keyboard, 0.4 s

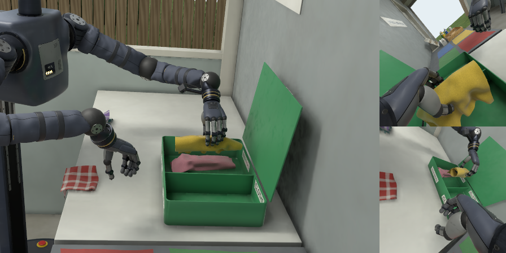R -158 679 1206, 0 100 0, 67 0 75, 31, tips 15 24 124, 21 70 125, 4 69 125, -13 71 122, -27 72 109. L 115 661 1437, 3 97 -26, -11 26 96, 49, tips 18 -8 124, 21 -72 125, 3 -71 125, -13 -70 122, -28 -68 109. Base. Camera 832, 3 39 92, 100 -8 0

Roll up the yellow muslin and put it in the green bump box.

R> x1 L> d4 f38 e2 x15
